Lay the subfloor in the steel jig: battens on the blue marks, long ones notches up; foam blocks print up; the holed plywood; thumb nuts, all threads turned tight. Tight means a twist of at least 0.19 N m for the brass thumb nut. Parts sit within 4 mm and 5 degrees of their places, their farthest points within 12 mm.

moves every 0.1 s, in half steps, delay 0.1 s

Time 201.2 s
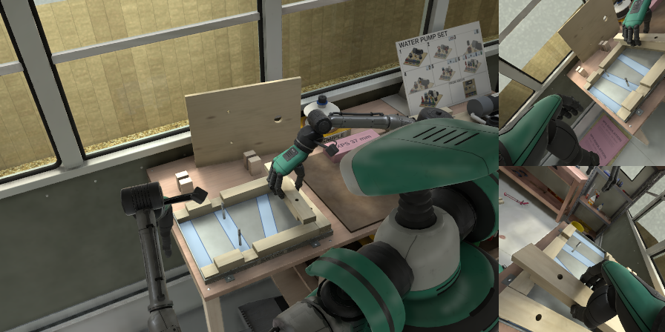C537 R506711499502600500408502460032t515522624i521569626m504569625r488569621l473568609e611676525 L443680433501600496517496401080t515501625i521406625m504405626r487405621l472405607e469671341

R364492448e358490477
R369494450500496500500e367490464
R386500458501496502500e384492459
R405506467502496501500e409496458
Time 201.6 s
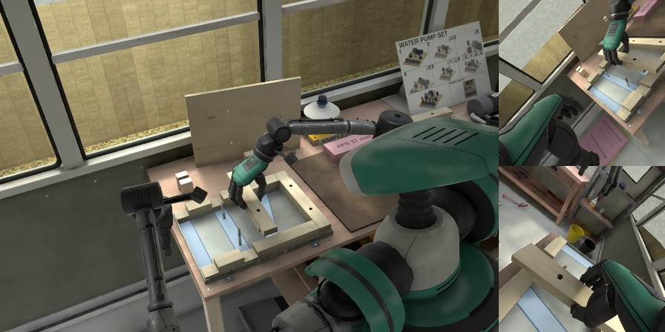C537 R484710490503600499409502458032t515522624i521569626m504569625r488569621l473568609e584674518 L443680433501600496517496401080t515501625i521406625m504405626r487405621l472405607e469671341

R438514480e444502471
R466512491
R490510501501500502500
hold
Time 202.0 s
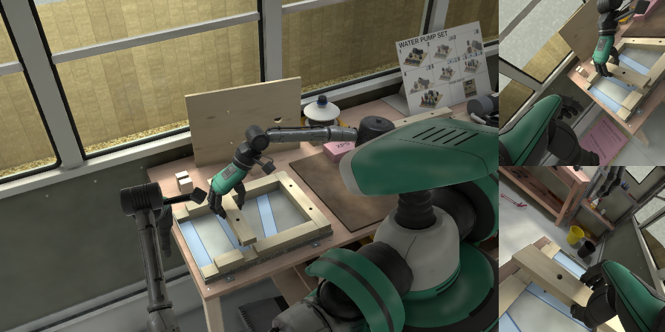C537 R475712487502600500410502457032t515522624i521569626m504569625r488569621l473568609e576675514 L443680433501600496517496401080t515501625i521406625m504405626r487405621l472405607e469671341

hold
hold
hold
R499496504499498502500 L512514505498500499500
R500492506 L528530511495502497500
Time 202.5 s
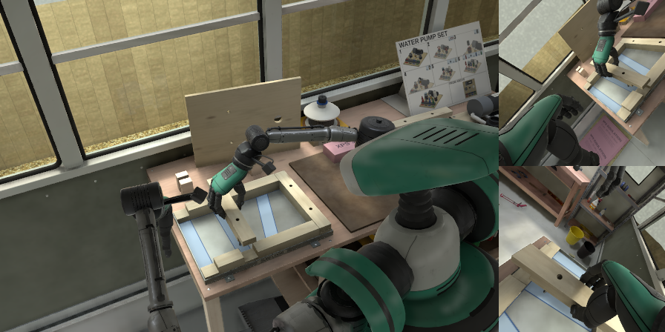C537 R475712487501600500410501456032t515522624i521569626m504569625r488569621l473568609e576675514 L444682433501600495516495401080t515501625i521406625m504405626r487405621l472405607e469671341

R500494506499498502500 L551556517490506495500
R501500504499498502500 L567574522485508492500
R501508502 L581588527482510489500
R500512500 L586594529482510489500
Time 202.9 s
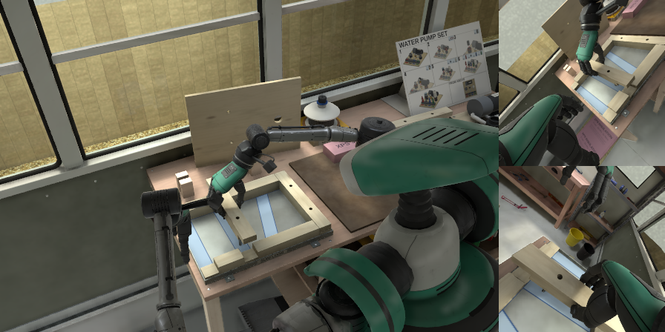C537 R475713488500600499411500455032t515522624i521569626m504569625r488569621l473568609e577676515 L456695437506599487511486402080t515501625i521406625m504405626r487405621l472405607e468673342

R500512500 L584592530482510489500e484504525
R502510499 L577586528483510490500
R502506499 L560564520488506493500
L543546512493504496500
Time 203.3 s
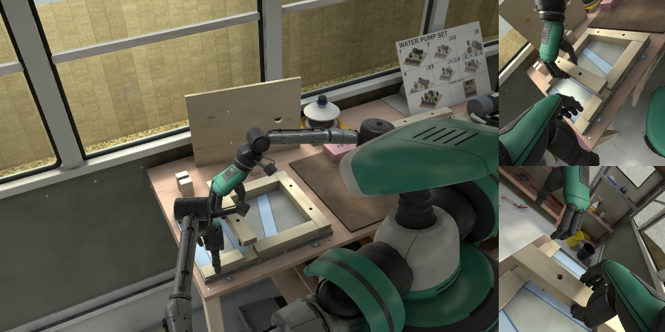C537 R475715488500600499411500455032t515522624i521569626m504569625r488569621l473568609e577677515 L472713442511596474504473404080t515501625i521406625m504405626r487405621l472405607e465674348

L523522506497502497500
hold
hold
hold
Rt501533488i500481494m501491497l499499500
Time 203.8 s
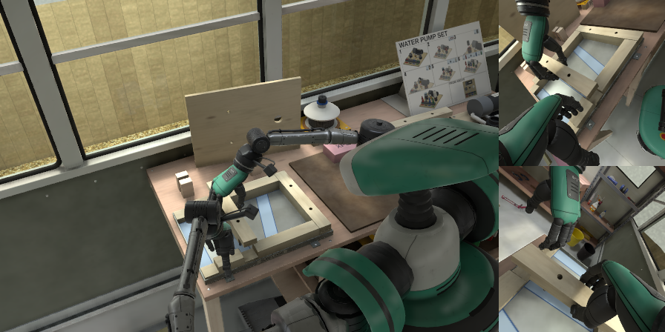C537 R475715488500600499411500455032t515522624i521569626m504569625r488569621l473568609e577677515 L474715443512596473502473404080t515501625i521406625m504405626r487405621l472405607e464675349

hold
R502496499 L500498500
hold
Rt501534488m500491497l500498500
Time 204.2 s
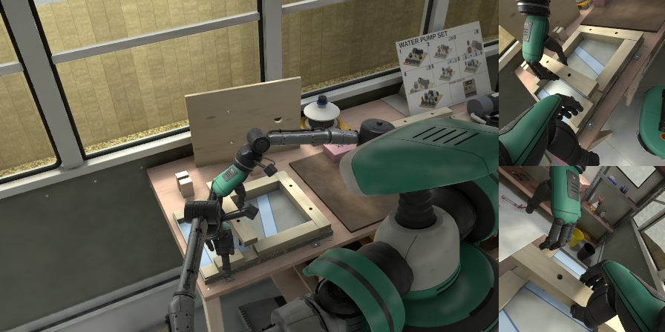C537 R475715488500600499411500455032t515522624i521569626m504569625r488569621l472568609e577677515 L474715443512596473502473404080t515501625i521406625m504405626r487405621l472405607e464675349

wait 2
R500510500
R500522500
R500534500
R500534500
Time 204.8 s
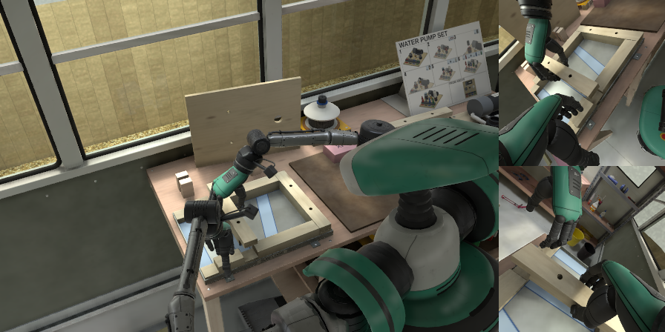C537 R475718488500600499411500455032t515522624i521569626m504569625r488569621l472568609e577679515 L474715443512596473502473404080t515501625i521406625m504405626r487405621l472405607e464675349

R501532502
R501528502
R501528502
R501524502
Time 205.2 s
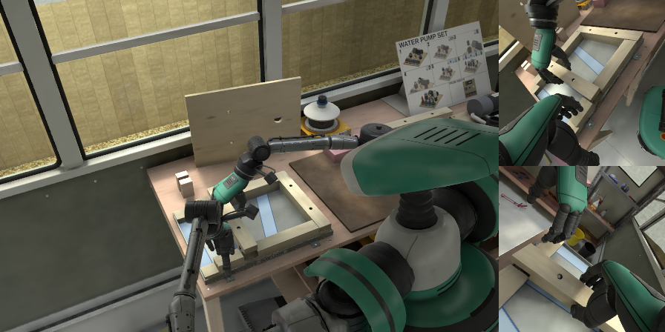C537 R475722488500600499411499455032t515522624i521569625m504569625r488569621l472568609e577681514 L474714442512596473502473404080t515501625i521406625m504405626r487405621l472405607e464675349

R501524502
Rt502535487i499480494l501497500
Rt504536487i499479494m500490497
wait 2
R501520502499502498500
R501516502
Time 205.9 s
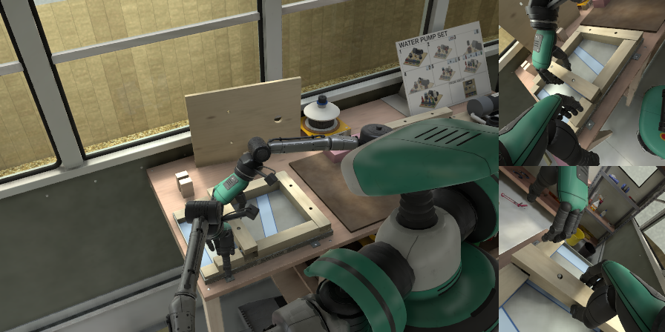C537 R475722488499600500411499455032t515522624i521569626m504569625r488569621l473568609e577681515 L474714442512596473502473404080t515501625i521406625m504405626r487405621l472405607e464675349

R501512502499504498500
R501508502500506500500e505494503
R501508502500508500500t503535488i499480494
hold
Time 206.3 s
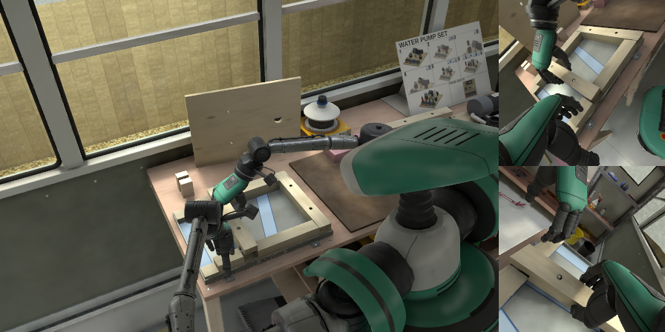C537 R475722488500600500409500457032t515522624i521569626m504569625r488569621l473569610e577680515 L474714443512596473502473404080t515501625i521406625m504405626r487405621l472405607e465674349

R501508502498506501500
Rt505534488i499482494l500497499
R501508502500500500500
R501510502499496498500t505533489m501491497
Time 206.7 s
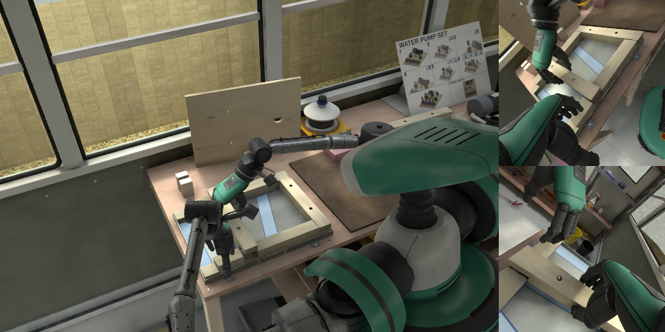C537 R475722488500600500409500458032t514522624i520569626m504569625r488570621l473569609e578680515 L474714443512596473502473404080t515501625i521406625m504405626r487405621l472405607e464674349

R501510502499496498500
R501512502500496500500
Rt505534488i500481494m500490497l500498500
hold
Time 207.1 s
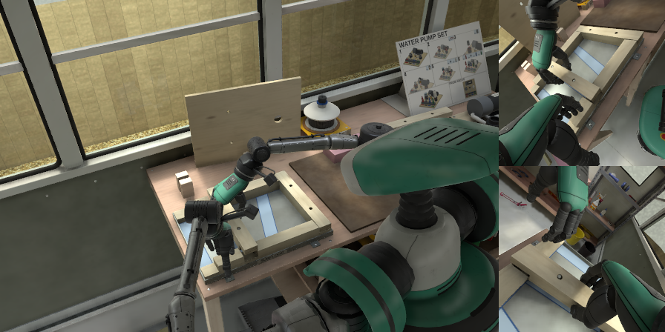C537 R475722488500600500411500455032t515522624i521569626m504569625r488569621l472569609e577680515 L474714443512596473502473404080t515501625i521406625m504405626r487405621l472405607e464674349

Rt504535488i500480494
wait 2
R501510502498504501500
R501508502498508501500
R501506502499510498500
R501506502499510498500
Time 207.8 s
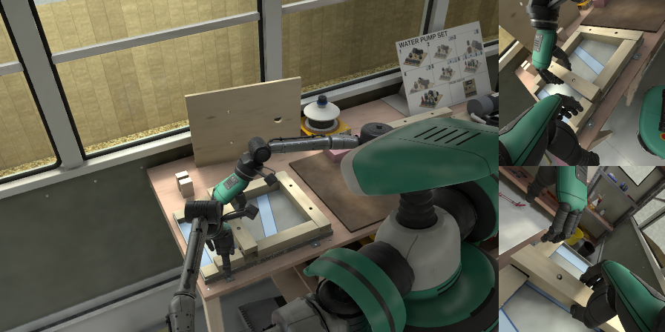C537 R475722488499600499409499458032t515522624i521569626m504569625r488570621l473569609e578680515 L474714443512596473502473404080t515501625i521406625m504405626r487405621l472405607e464674349

R501508502500508500500
hold
R501508502500500500500t506534488i499482494
R501508502500496500500
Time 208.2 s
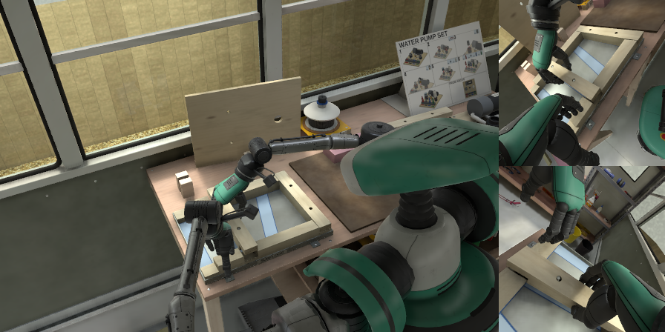C537 R475722488500600500408500460032t514522624i521568626m504569625r488570621l473570609e578680515 L474714443512596473502473404080t515501625i521406625m504405626r487405621l472405607e465674349

R501510502500492500500
R501510502498492501500
hold
hold
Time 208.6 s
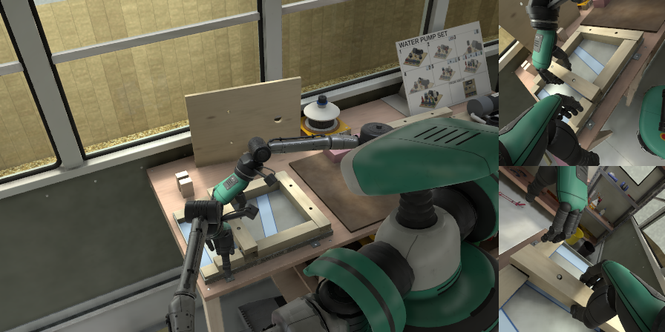C537 R475722488499600499410499455032t515522624i521569626m504569625r488569621l473569609e577681515 L474714443512596473502473404080t515501625i521406625m504405626r487405621l472405607e464674349

hold
R501508502499498498500
R501508502499494498500
R502506501500492500500
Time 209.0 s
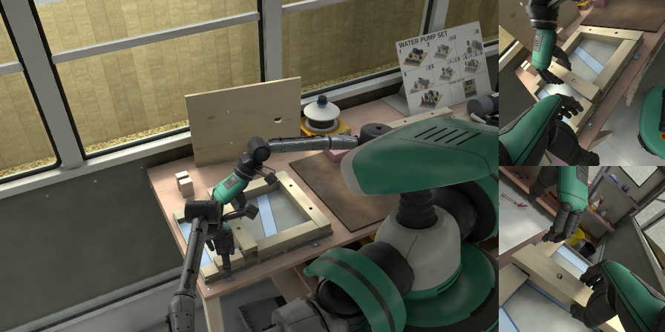C537 R475722488500600499411500454032t516522624i521569626m504569625r488569621l473568609e577681514 L474714443512596473502473404080t515501625i521406625m504405626r487405621l472405607e464674349

R502506499500492500500
Rt503534488i499479494
hold
R502508499500504500500
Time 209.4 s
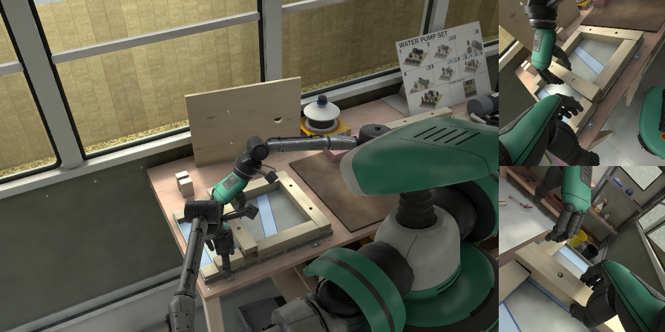C537 R475722488500600499413500451032t517523624i521570626m504569625r488569621l473568609e577681514 L474714443512596473502473404080t515501625i521406625m504405626r487405621l472405607e464674349

R502508499500506500500
R500510500500508500500
R500510500499508498500
R500510500499506498500
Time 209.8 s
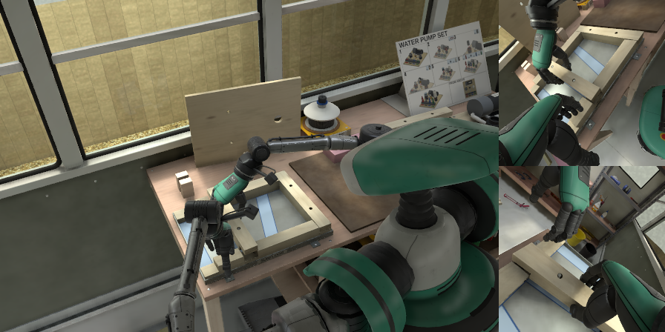C537 R475722488500600500411499454032t516523624i521569626m504569625r488569621l472568609e577681514 L474714443512596473502473404080t515501625i521406625m504405626r487405621l472405607e464674349

Rt503533489i499480494l501498500
R501510502500502500500
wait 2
R501510502500504500500
R501508502500508500500
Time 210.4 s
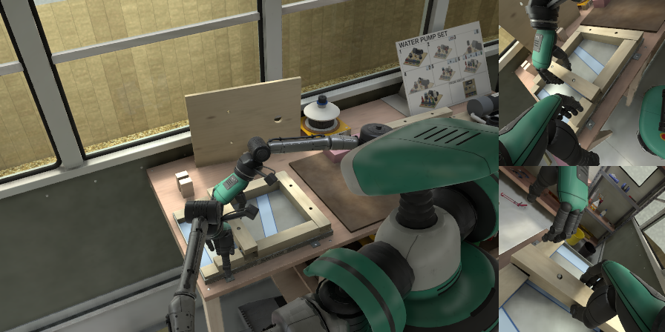C537 R475722488500600500410499456032t515522624i521569626m504569625r488569621l473569609e577681515 L474714443512596473502473404080t515501625i521406625m504405626r487405621l472405607e465674349

R501508502499510498500
R501506502499510498500
R501506502500510500500
R501506502500510500500t505533489i500482495l500498500
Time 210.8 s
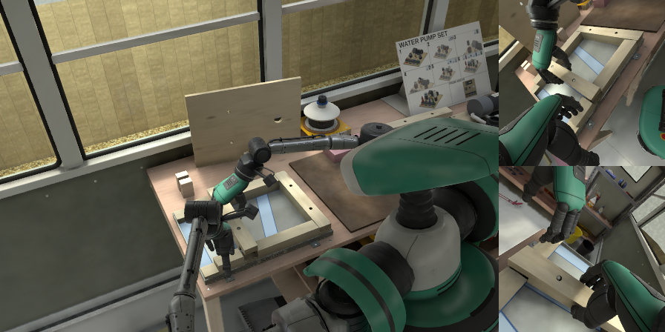C537 R475722488500600500408500460032t514522624i521568626m504569625r488570621l473570609e578680515 L474714443512596473502473404080t515501625i521406625m504405626r487405621l472405607e465674349

Re505494503
hold
R501508504498498501500
R501508504498494501500t507532490i498484495r500496499
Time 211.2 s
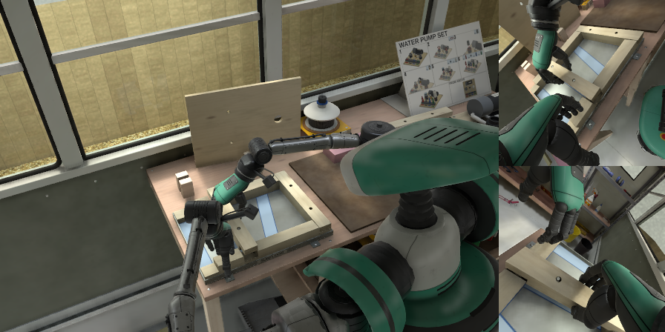C537 R475722488500600500408500461032t513522624i522568626m504569626r488570621l473571610e578679515 L474714443512596473502473404080t515501625i521406625m504405626r487405621l472405607e464674349

R501510504500492500500m500491497
R501510502500492500500
hold
R501510502
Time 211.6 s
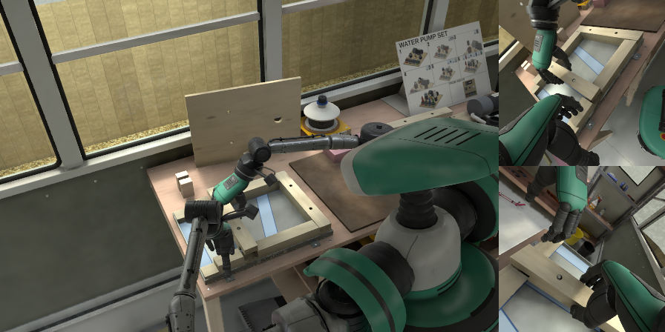C537 R475722488499600499410499456032t515522624i521569626m504569625r488569621l473569610e578680515 L474714443512596473502473404080t515501625i521406625m504405626r487405621l472405607e464674349

Rt505533489i500482494m501490496l500498500
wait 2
Rt505536487i499480494l500498499 L498512499
Rt505537486m500489496 L497524497
R501514502 L500532494
R501520502l500498500 L502530493
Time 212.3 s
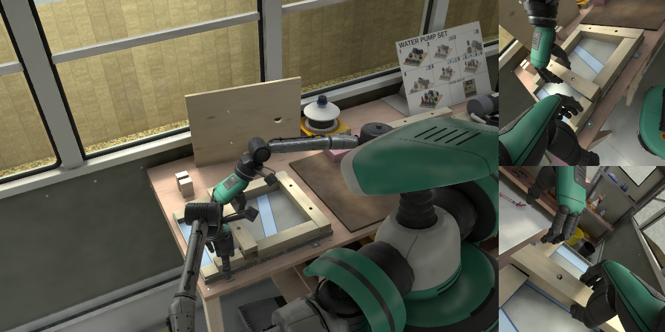C537 R475722488499600500410499456032t516522624i521569626m504569625r488569621l473569609e577680515 L474718442512596474502473404079t515501625i521406625m504406625r487405621l472405607e465675348

R501524502 L504528491
R501530502 L504532486
R501536502498502501500 L502532487
R501542502t503536487
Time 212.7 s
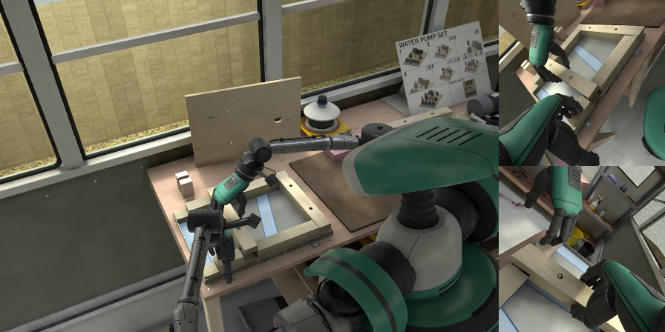C537 R475723488498600500410498456032t515523624i521569626m504569625r488570621l473569609e578681515 L474719442510597477503477403080t515501625i521405625m503405623r487405621l472405607e466675346

R501544502 L502530491i500501501m501500503
R501546502499500498500i500479493
Rt504537486i500478493 Lm502501504
Rt504538486
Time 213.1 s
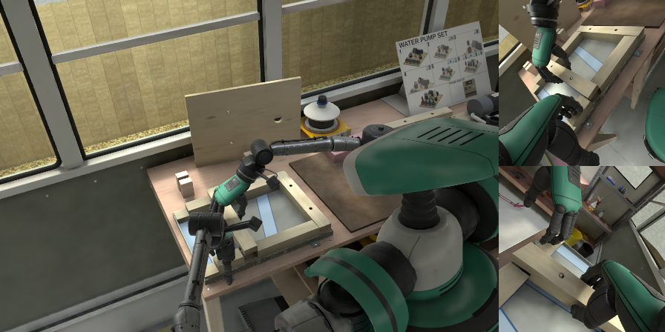C537 R475725488496600499410496456032t515522624i521569625m504569625r487570621l472570609e578682515 L474719441510597479504479402080t515501625i521405625m503405624r487405621l472405607e467675345

Rt504539485 Lm502501504
hold
hold
R499526502 L502520491m502501504
R499516502 L502510491
